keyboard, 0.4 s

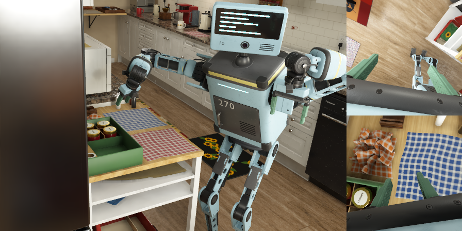R -225 704 1825, -40 86 31, 62 0 78, 54. L 470 523 1307, 0 100 0, -77 0 64, 110. Base. Camera 848, 2 39 92, 100 -6 0

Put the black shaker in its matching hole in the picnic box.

R> d6 f12 w83 e4 x4
